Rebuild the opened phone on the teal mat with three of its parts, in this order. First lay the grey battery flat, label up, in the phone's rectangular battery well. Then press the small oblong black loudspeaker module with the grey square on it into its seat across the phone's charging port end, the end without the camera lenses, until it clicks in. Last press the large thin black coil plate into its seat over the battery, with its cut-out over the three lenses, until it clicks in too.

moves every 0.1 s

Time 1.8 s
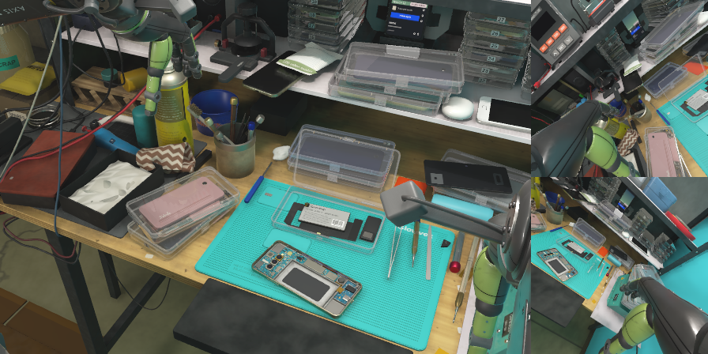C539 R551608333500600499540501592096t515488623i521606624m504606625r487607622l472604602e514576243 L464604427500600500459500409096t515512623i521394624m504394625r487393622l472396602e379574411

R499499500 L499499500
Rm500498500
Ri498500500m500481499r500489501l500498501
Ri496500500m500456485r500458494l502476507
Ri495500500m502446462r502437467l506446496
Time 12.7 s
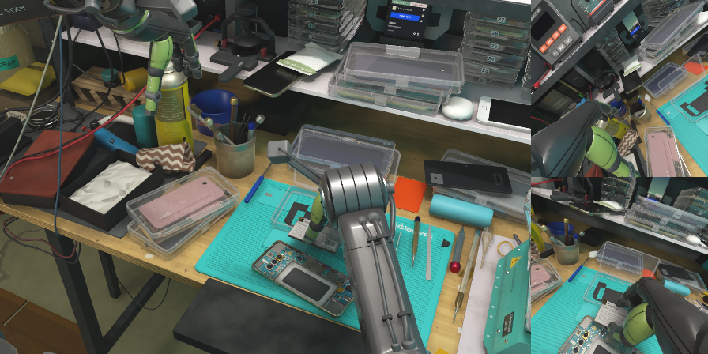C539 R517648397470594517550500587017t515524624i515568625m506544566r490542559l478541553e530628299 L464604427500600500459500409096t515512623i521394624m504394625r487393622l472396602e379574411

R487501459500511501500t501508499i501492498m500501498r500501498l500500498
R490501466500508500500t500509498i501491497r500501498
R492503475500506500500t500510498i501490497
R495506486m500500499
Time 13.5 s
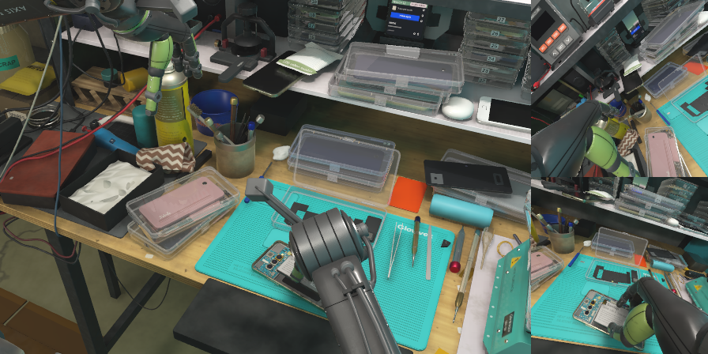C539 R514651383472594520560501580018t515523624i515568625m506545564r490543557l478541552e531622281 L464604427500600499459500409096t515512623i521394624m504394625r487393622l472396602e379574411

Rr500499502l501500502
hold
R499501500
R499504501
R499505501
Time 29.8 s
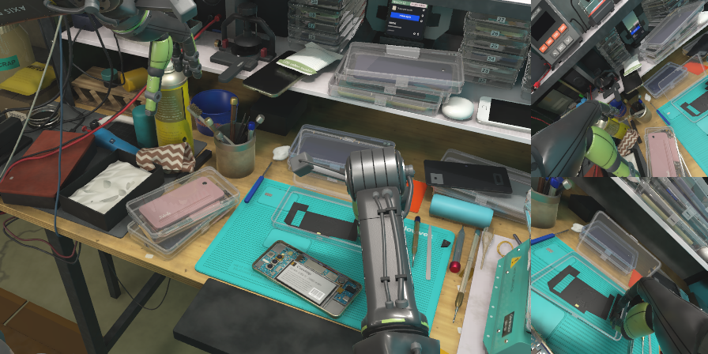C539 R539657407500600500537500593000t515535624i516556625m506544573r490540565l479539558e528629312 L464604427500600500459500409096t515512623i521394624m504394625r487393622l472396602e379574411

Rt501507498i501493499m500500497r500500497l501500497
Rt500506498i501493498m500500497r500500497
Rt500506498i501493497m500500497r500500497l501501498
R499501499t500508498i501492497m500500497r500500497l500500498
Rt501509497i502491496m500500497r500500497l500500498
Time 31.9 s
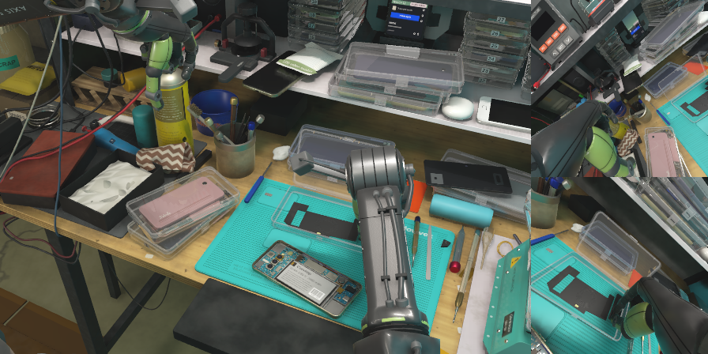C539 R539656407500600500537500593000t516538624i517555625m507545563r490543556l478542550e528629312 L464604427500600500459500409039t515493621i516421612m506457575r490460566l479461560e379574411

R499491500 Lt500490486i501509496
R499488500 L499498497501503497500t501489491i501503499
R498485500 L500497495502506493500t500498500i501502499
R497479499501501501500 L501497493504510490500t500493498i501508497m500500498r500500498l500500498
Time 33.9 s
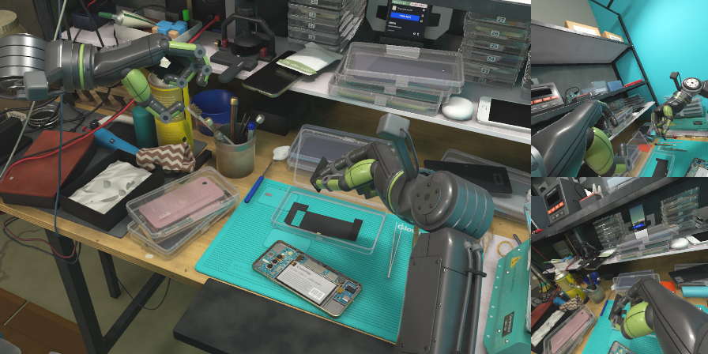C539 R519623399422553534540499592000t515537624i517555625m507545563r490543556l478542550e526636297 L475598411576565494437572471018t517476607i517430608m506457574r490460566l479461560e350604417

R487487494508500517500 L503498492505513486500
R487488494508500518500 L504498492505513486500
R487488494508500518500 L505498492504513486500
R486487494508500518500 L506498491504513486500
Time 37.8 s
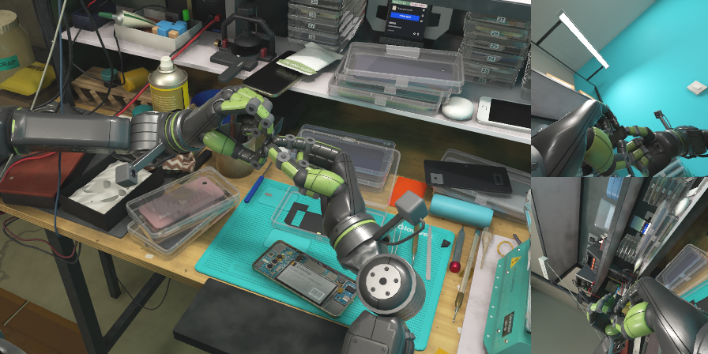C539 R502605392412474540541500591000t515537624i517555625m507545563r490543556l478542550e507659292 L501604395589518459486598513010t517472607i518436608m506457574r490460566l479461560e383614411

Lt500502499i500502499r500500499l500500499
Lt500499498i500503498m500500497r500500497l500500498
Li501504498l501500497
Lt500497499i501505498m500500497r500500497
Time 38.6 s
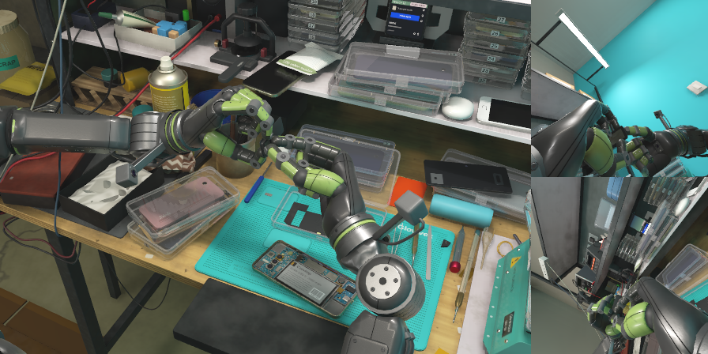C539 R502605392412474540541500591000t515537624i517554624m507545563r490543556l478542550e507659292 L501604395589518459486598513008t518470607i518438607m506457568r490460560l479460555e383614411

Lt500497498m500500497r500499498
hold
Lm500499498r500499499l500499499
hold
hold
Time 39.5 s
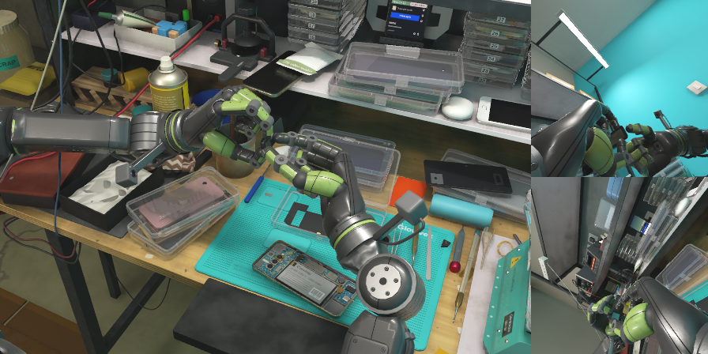C539 R502605392412474540541500591016t515525624i515569626m507543569r490541561l478540554e507659292 L501604395589518459486598513008t518470607i518438608m506456564r490458557l478459553e383614411

Rl501499503
Rm500501505
Rr500500502l500500502
hold
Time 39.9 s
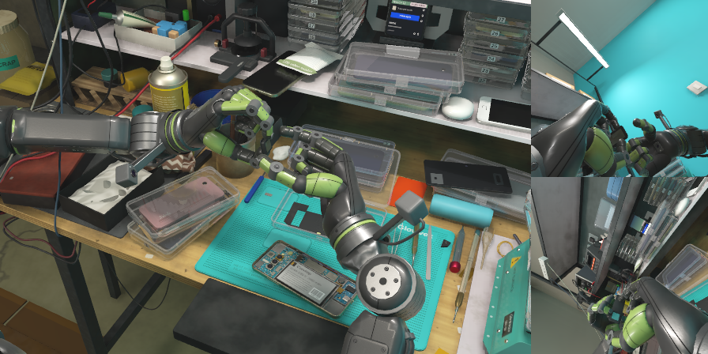C539 R502605392412474540541500591036t515512624i515582625m507543574r490540566l478540557e507659292 L501604395589518459486598513008t518470607i518438608m506456564r490458557l478459553e383614411

Rl500500502
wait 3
R501500498l501499501
R506501496
R513503493 L497498500
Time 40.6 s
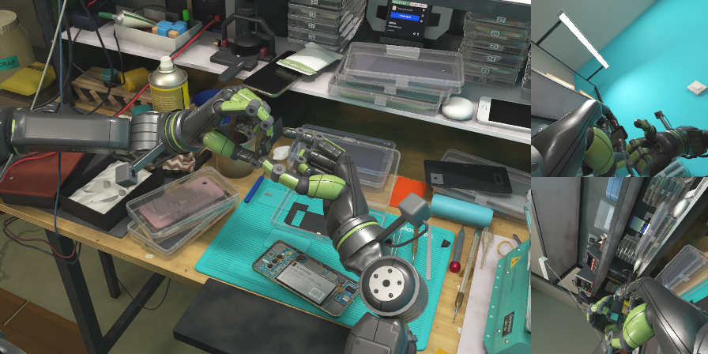C539 R504606391412474540541500591036t515512624i515582625m507544574r490540566l479539559e507659291 L501604395589518459486598513008t518470607i518438608m506456564r490458557l478459553e383614411

R520505489 L495498501
R523508488498500497500 L491498504
R521510489495500491500 L486499505501500502500
R516510491493501487500 L485503504503500506500
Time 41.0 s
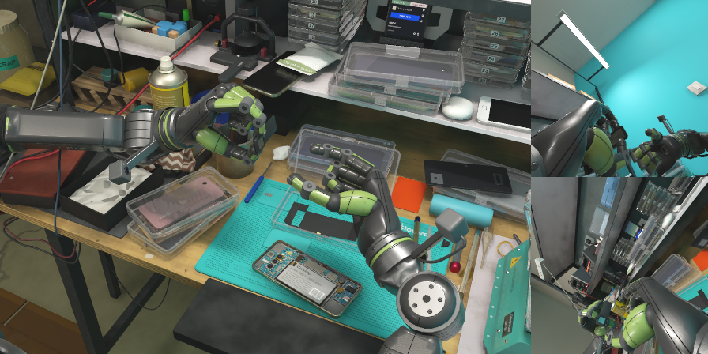C539 R513610387411481541541501591036t515512624i515582625m507544574r490540566l479539559e509656289 L498604396589519459485598513008t518470607i518438608m506456564r490458557l478459553e379613413

R510509493493501486500 L486509502506501511500
R505508495492501486500 L489513500508501514500e490465508
R503507497492501486500 L492515499509501515500
R502507498492501486500 L493515498509501516500
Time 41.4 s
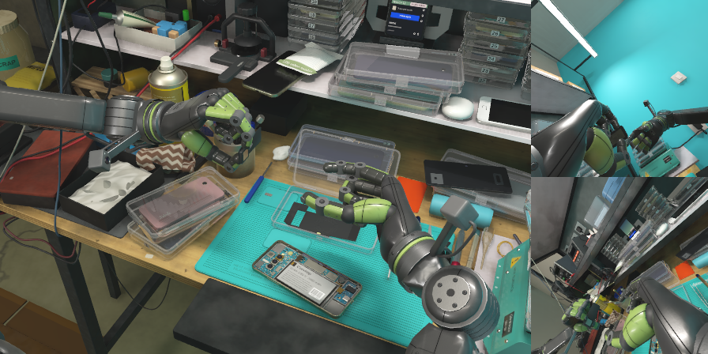C539 R517615385410504543543502590036t515512624i515582625m507544574r490540566l479539559e516650285 L493611396583540461467592523008t518470607i518438608m506456564r490458557l478459553e374601416

R501506498492502486500 L493515498509501516500e501464500
R499506498492502486500 L493516498509501516500e504460497
R499506499492501486500 L494515497509501516500
R499507499492501486500 L494516497509501516500
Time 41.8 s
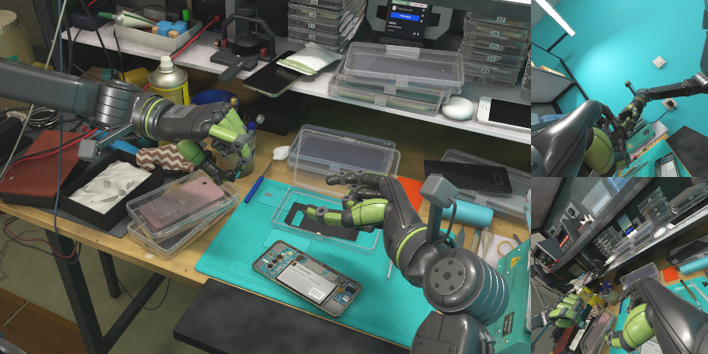C539 R517619385414528543546503589036t515512624i515582625m507544574r490540566l479539559e520643281 L491619395570563466447578534008t518470607i518438608m506456564r490458557l478459553e375586415

R499505499493501486500 L494515498509501516500
R497506499493501486500 L494516497509501516500
R497505499492501486500 L495516497509501515500
R498506500492502486500 L495516497509501515500
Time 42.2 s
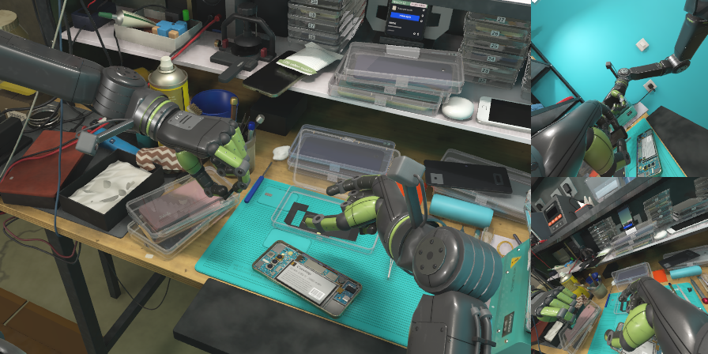C539 R518623384423549540547503588036t515512624i515582625m507544574r490540566l479539559e525636279 L488627395553581474431558543008t518470607i518438608m506456564r490458557l478459553e380574410

R498506500492502486500 L495516497509500516500
R497506500492501486500 L495516497509500516500
R496506500492501486500 L495516497509501516500e522481480
R497506500493501487500 L495516497509501516500e522487481
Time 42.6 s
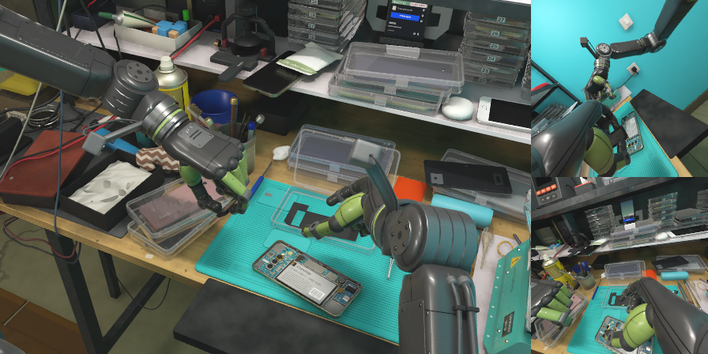C539 R517627384436569534550503587036t515512624i515582625m507544574r490540566l479539559e528628278 L486636394531594485421534550008t518470607i518438608m506456564r490458557l478459553e388564403

R497506500493501487500 L495517497508501515500e523489480
R496506500492501486500 L495520497509501515500e524493480
R496506500492501486500 L495523497509501516500e526497479
R497507501492501486500 L496525496507500513500
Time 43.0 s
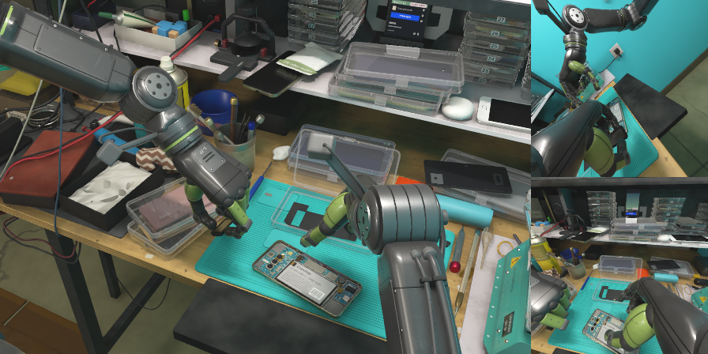C539 R517631384452584527552502585036t515512624i515582625m507544574r490540566l479539559e531623281 L483645393508600496416509554008t518470607i518438608m506456564r490458557l478459553e399561395

R497507501493501486500 L498525498505500507500
R496506501493501487500 L498523499502500503500
R496505500495501490500 L498517499
R497502500497501494500 L498509499
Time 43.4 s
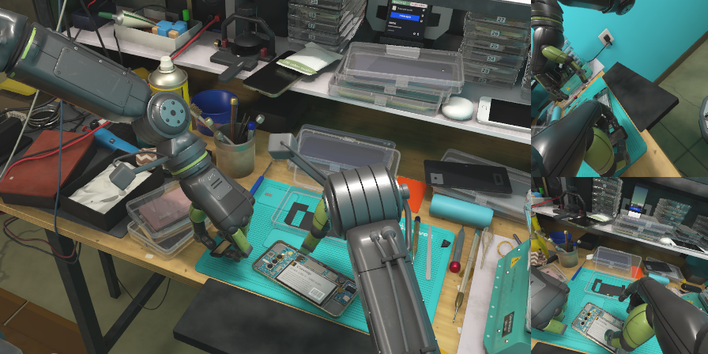C539 R517635384469593519554501584036t515512624i515582625m507544574r490540566l479539559e532622286 L483655393501600500416500554008t518470607i518438608m506456564r490458557l478459553e404565393

L499503499
hold
hold
hold
R499499500 L499500500
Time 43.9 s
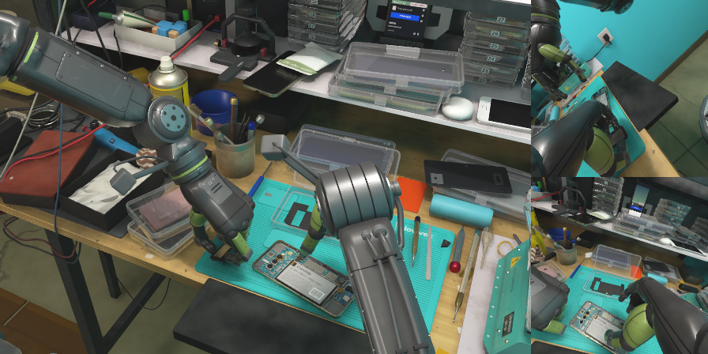C539 R517635384471594518554500584036t515512624i515582625m507544574r490540566l479539559e532622286 L483656392501600500416500554008t518470607i518438608m506456564r490458557l478459553e404565393

L499502500
L499504499
L499505499
L498505499
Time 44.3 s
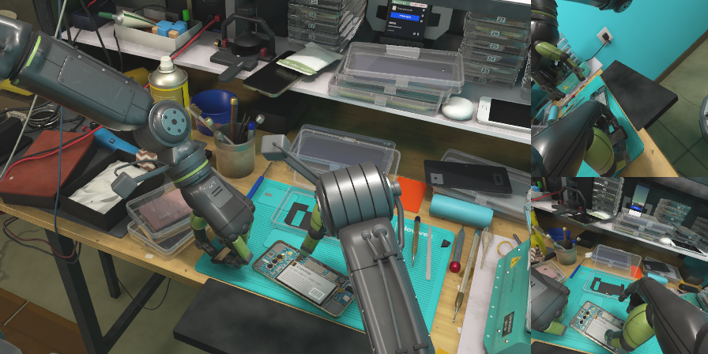C539 R517636384471594518554500584036t515512624i515582625m507544574r490540566l479539559e532623286 L483658392501600500416501554008t518470607i518438608m506456564r490458557l478459553e404567394

L498504500
L499504500
L499503500
L499502499
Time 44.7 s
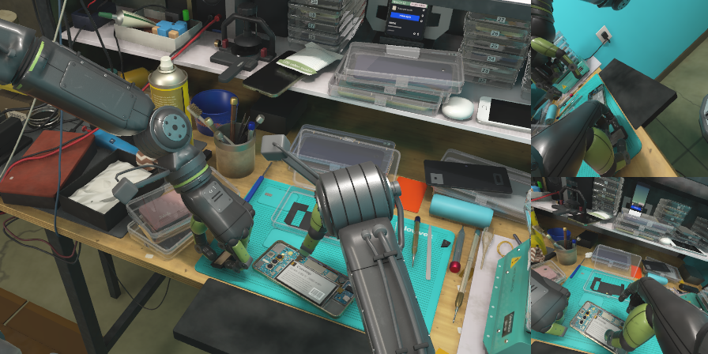C539 R517636384471594518554500584036t515512624i515582625m507544574r490540566l479539559e532623286 L483660392501600500416501554008t518470607i518438608m506456564r490458557l478459553e405568394

L499502500
L499502500
L499502500
L499499500
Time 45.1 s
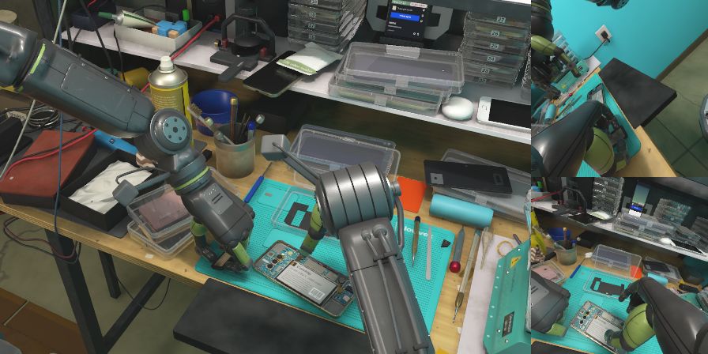C539 R517636384471594518554500584036t515512624i515582625m507544574r490540566l479539559e532622286 L483661393501600500416501554008t518470606i518438608m506456564r490458557l478459553e405569394

hold
hold
L499499499
hold
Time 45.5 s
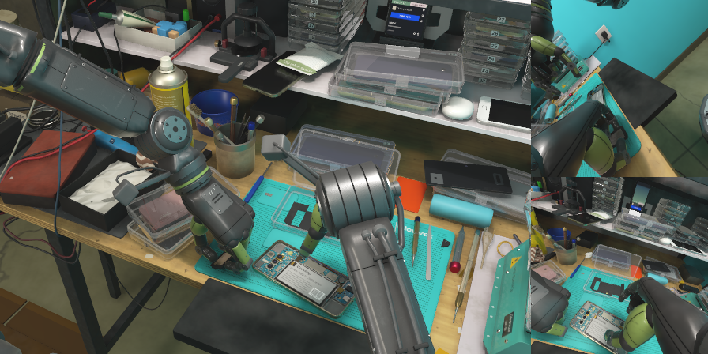C539 R517636384471594518554500584036t515512624i515582625m507544574r490540566l479539559e532623286 L483661393501600500416500554007t518469606i518439608m506456564r490458557l478459553e405569394

hold
Lt500499499i500502499
Lt500499500i500501500
Lt500502500i500498500
Lt500504501i500496500
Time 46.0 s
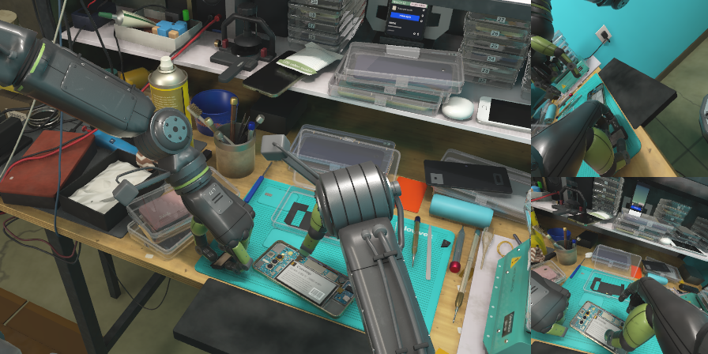C539 R517636384471594518554500584036t515512624i515582625m507544574r490540566l479539559e532623286 L483661392501600500416501554008t518470606i518438608m506456564r490458557l478459553e405569394

Lt499509500i499491500m500500502r500500501l500500501
Lm500501505r500500502
Lm500501507r501503504l500500502
Lt499500500m500500506r500501506l501502504
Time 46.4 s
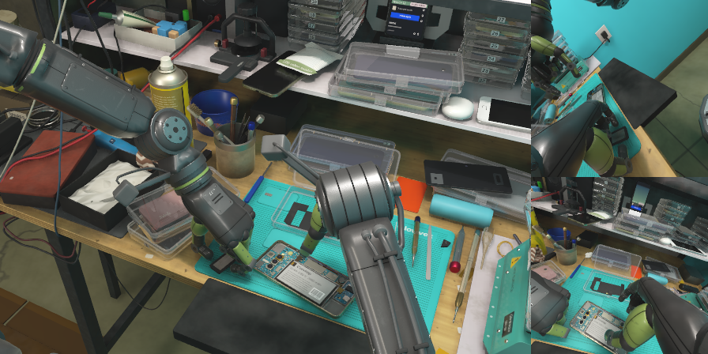C539 R517636384471594518554500584036t515512624i515582625m507544574r490540566l479539559e532623286 L483661392501600500416501554020t517478606i517429608m506457569r490459560l478459554e405569394

Lt500499500m500500504
Lr500499503l501501504
Lm500500502r500500502l500500502
Ll500500502
L499498500
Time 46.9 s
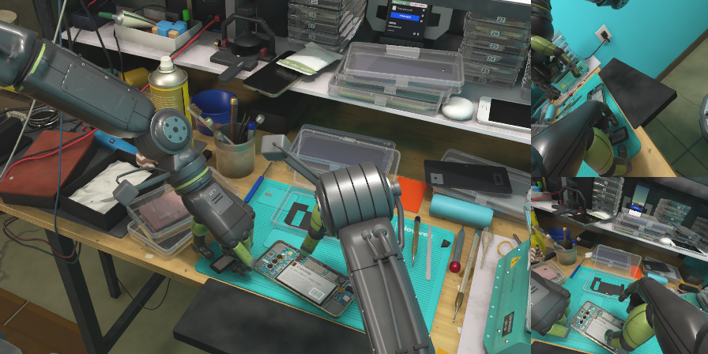C539 R517636384471594518554500584036t515512624i515582625m507544574r490540566l479539559e532622286 L483661392501600500416501554020t517477606i517429608m506456574r490460566l479461559e405569394

L499497500
L499494500
L498490499
L498490499
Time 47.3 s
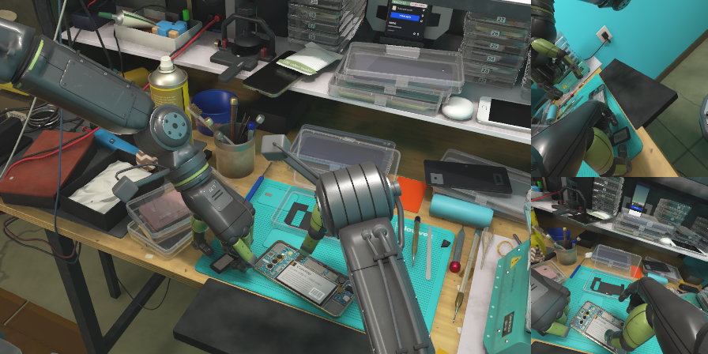C539 R517636384471594518554500584036t515512624i515582625m507544574r490540566l479539559e532622286 L483659393501600500416501554020t517477606i517429608m506456574r490460566l479461560e404567394

L499493499
hold
hold
hold
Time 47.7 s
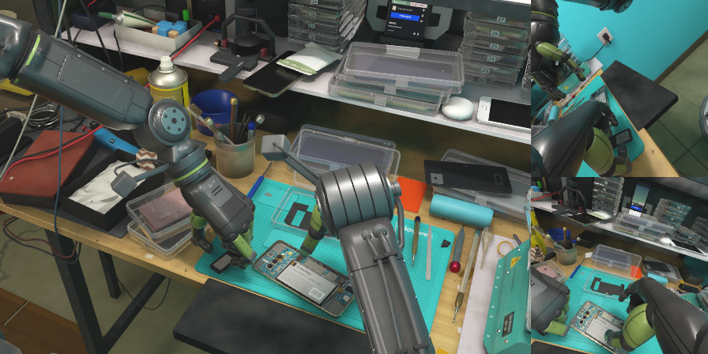C539 R517636384471594518554500584036t515512624i515582625m507544574r490540566l479539559e532622286 L483657392501600500416501554020t517477606i517429608m506456574r490460566l479461560e404566393

L498492500
L496482501
L493468502
L490459503500499499500
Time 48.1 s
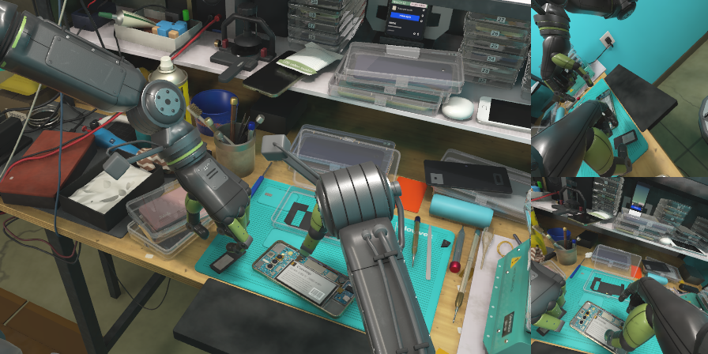C539 R517636384471594518554500584036t515512624i515582625m507544574r490540566l479539559e532623286 L481648393501600500416501554020t517477606i517429608m506456574r490460566l479461560e402561392

L483457505498497496500
L476459507497494494500
L469463508496492492500
R497499501 L465467509495491491500
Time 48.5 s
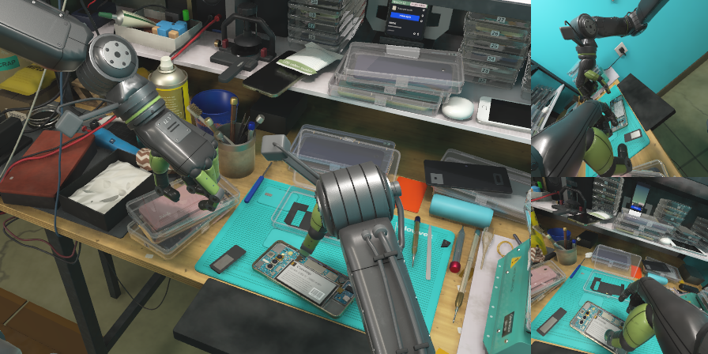C539 R517636384471594518554500584036t515512624i515582625m507544574r490540566l479539559e532623286 L471631396511599497412511545020t517477606i517429608m506456574r490460566l479461560e386549394

R487502503500501500500 L464469509495490491500
R475506507500502500500 L464469509495490491500
R462510512500502500500 L464469508495490491500e448487499
R453513515499503500500 L465470509495491491500e451488494
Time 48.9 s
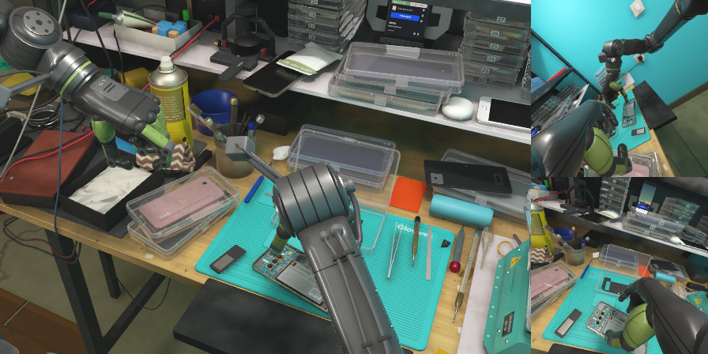C539 R505639388471594519556501583036t515512624i515582625m507544574r490540566l479539559e530627292 L456618400526596493409527530020t517477606i517429608m506456574r490460566l479461560e362543396

R449514516499503500500 L472475507496492492500e459493494
R451515515500503500500 L480483505497494495500e470498496
R462516512500502500500 L489491502e484499498
R476516507 L496496500e495499499
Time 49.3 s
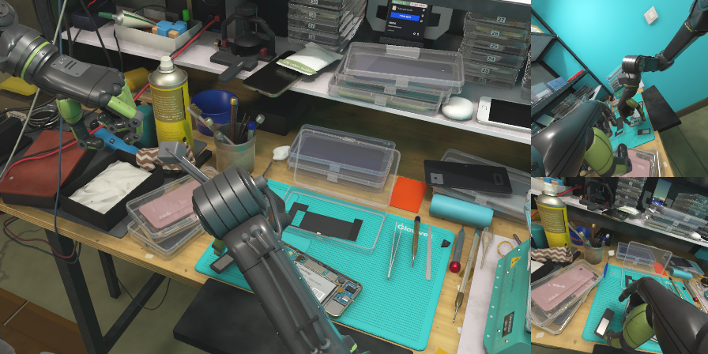C539 R487647393472594519559501580036t515512624i515582625m507544574r490540566l479539559e525637307 L449612401533594492409534523020t517477606i517429608m506456574r490460566l479461560e348541394

R487515504500501500500 L500499499500500500500
R493513502
R496507500
hold
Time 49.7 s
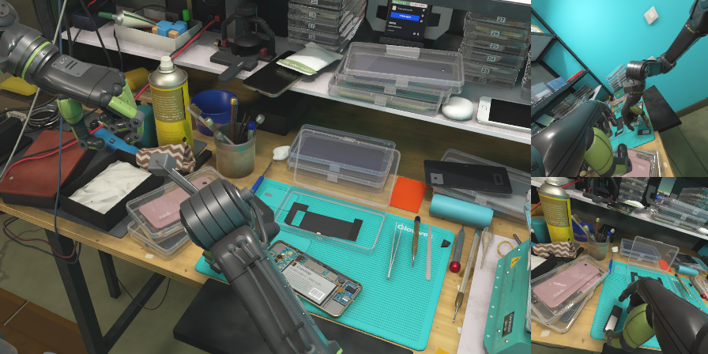C539 R484651394472594519560502580036t515512624i515582625m507544574r490540566l479539559e522640309 L449612401533594492409534522020t517477606i517429608m506456574r490460566l479461560e348541394

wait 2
R500500500
R500502500500501500500
R500504500500502500500
R499505499500502500500
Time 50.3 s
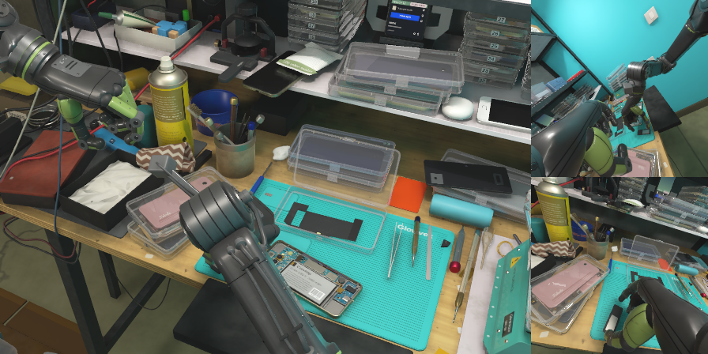C539 R485652394472594520561502579036t515512624i515582625m507544574r490540566l479539559e522641308 L449612401533594492409534522020t517477606i517429608m506456574r490460566l479461560e348541394

R499505499500502500500
R500504500500502500500
R500504500500502500500
R500504500500503500500
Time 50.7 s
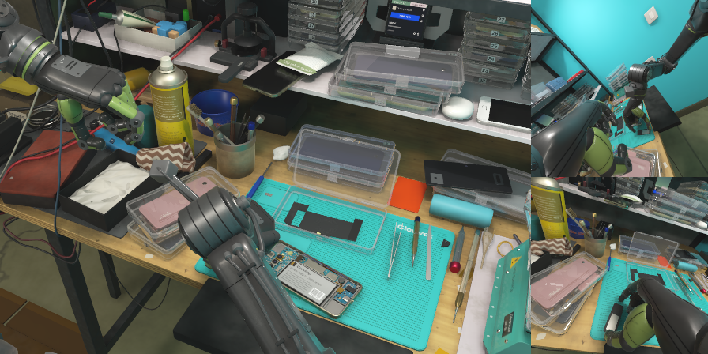C539 R485655394472594520564502577036t515512624i515582625m507544574r490540566l479539559e521642308 L449612401533594492409534522020t517477606i517429608m506456574r490460566l479461560e348541394

R499504499
R499503499
R499502500
R500501500
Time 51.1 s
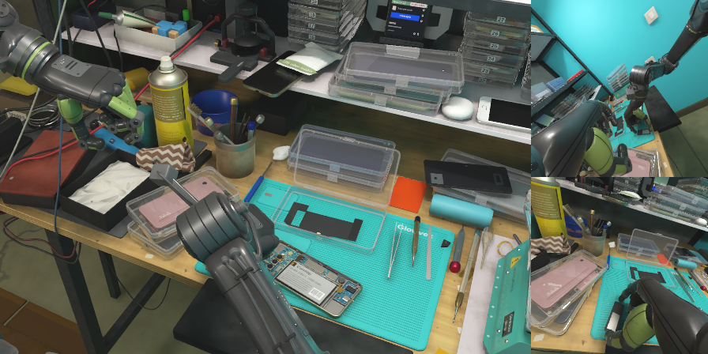C539 R485657394473594521565502576036t515512624i515582625m507544574r490540566l479539559e521643307 L449612401533594492409534522020t517477606i517429608m506456574r490460566l479461560e348541394

R499501499
R500501499
R499501499
R499501499
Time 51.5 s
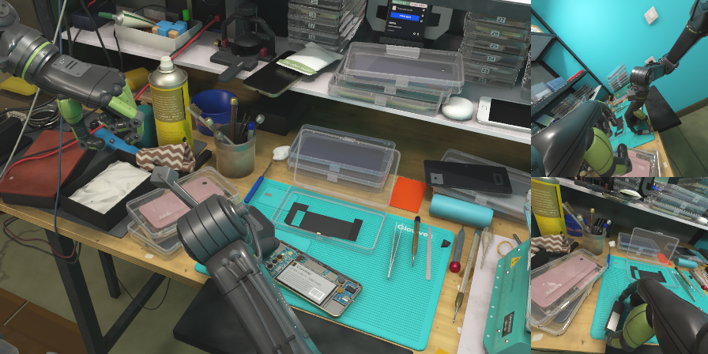C539 R485658394473594521565502576036t515512624i515582625m507544574r490540566l479539559e520643307 L449612401533594492409534522020t517477606i517429608m506456574r490460566l479461560e348541394

R499501500
R499501500
R499499499
Rt499500500
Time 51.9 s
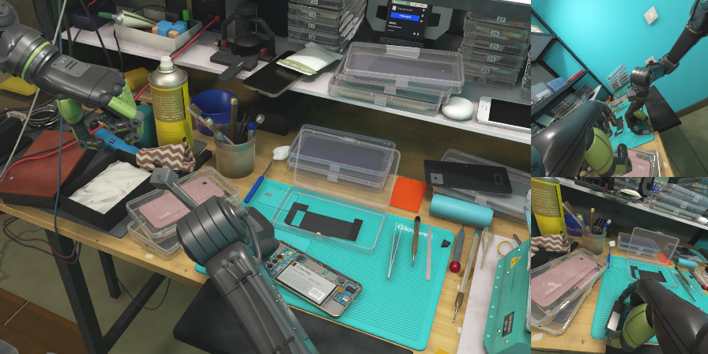C539 R485658394473594521565502576036t515512624i515582625m507544574r490540566l479539559e520643307 L449612401533594492409534523020t517477606i517429608m506456574r490460566l479461560e348541394

hold
hold
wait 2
Rt500505500i500495500
R499499500t500512500i500488500
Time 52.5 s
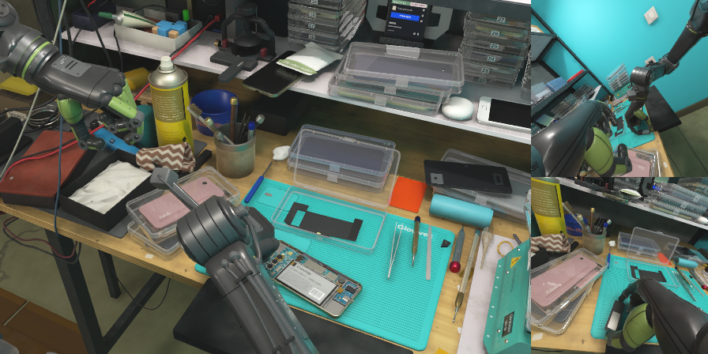C539 R485658394473594521565502576035t515512624i515581625m507544574r490540566l479539559e520643307 L449612401533594492409534522020t517477606i517429608m506456574r490460566l479461560e348541394

Rt500501500i500499500
Rt500503500i501498500m500500499r500500498l500500499
Rt500504499i501497499m500500497r500500497l500500497
Rt500508499i500493499r500500497l501500497
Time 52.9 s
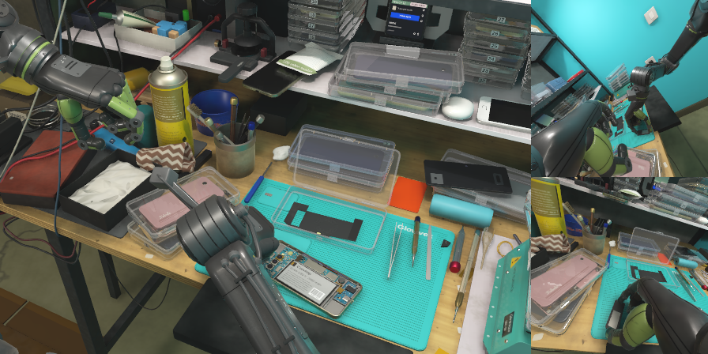C539 R485658394473594521565502576030t515515624i515578625m507544573r490540565l479539558e520643307 L449612401533594492409534522020t517477606i517429608m506456574r490460566l479461560e348541394

Rt500508499i500493499m500500497r500500497
Rm500500497r500500497l501501498
R499499499i501492499m500500497r500500497l500500498
Ri501493499m500500497r500500497l500500498
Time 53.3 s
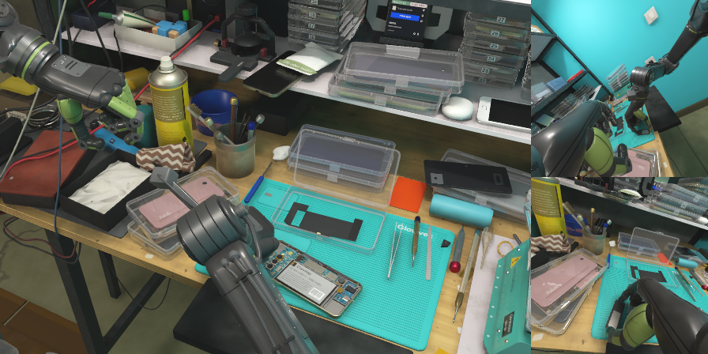C539 R485658394473594521565502576029t516516624i515577625m507544569r490540561l479540555e520643307 L449612401533594492409534522020t517477606i517429608m506456574r490460566l479461560e348541394

hold
R499500499m500500497r500501498l500501498
hold
Rm500501498r500501499l500501499
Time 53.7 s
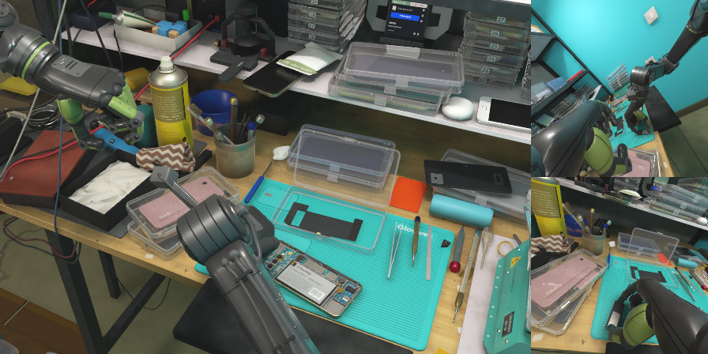C539 R485657394473594521565502576026t516520624i515576625m507544565r490541558l478540553e520643307 L449612401533594492409534522020t517477606i517429608m506456574r490460566l479461560e348541394

Rr500501499l500501499
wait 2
R499499499
R499498499
R499497500
R499496500
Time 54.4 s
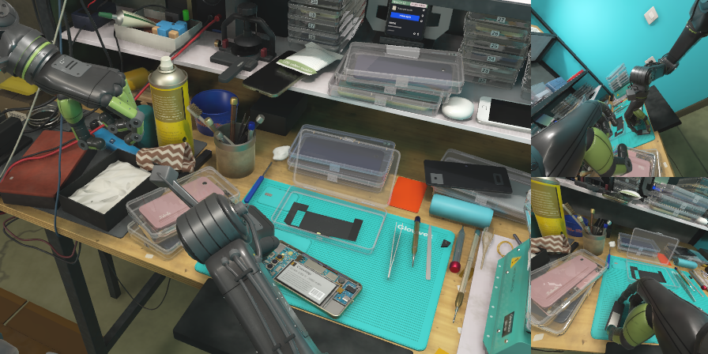C539 R485657394473594521565502576026t515519624i515576625m507545565r490541558l478541552e520643307 L449612401533594492409534522020t517477606i517429608m506456574r490460566l479461560e348541394

R500494500
R500492499
R500489499
R501487498
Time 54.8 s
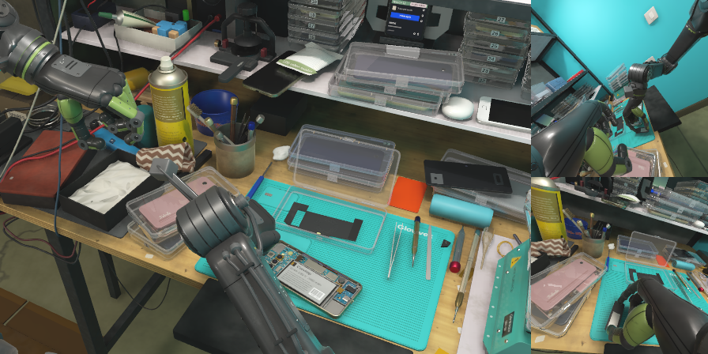C539 R485654394473594521565502576026t515519624i515576625m507545565r490541558l478541552e521642308 L449612401533594492409534522020t517477606i517429608m506456574r490460566l479461560e348541394

R508487495
R518489491
R532493484501498499500
R542497478
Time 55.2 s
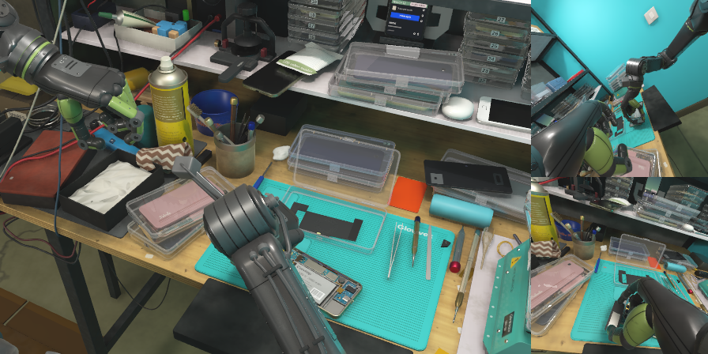C539 R496650390473594521564501577026t515519624i515576625m507545565r490541558l478541552e525637301 L449612402533594492409534522020t517477606i517429608m506456574r490460566l479461560e348541394

R548499476501498499500
R547499476501497499500
R548499476501498499500
R545499477501498499500e506450454
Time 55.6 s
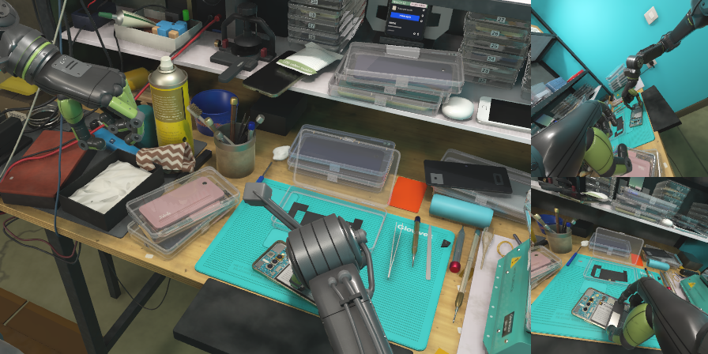C539 R517650380474594522561499579026t515519624i515576625m507545565r490541558l478541552e530623279 L449612401533594492409534522020t517477606i517429608m506456574r490460566l479461560e348541394

R537500481501498499500e503453466
R525502487501499499500e501462479
R513507493
R505509497
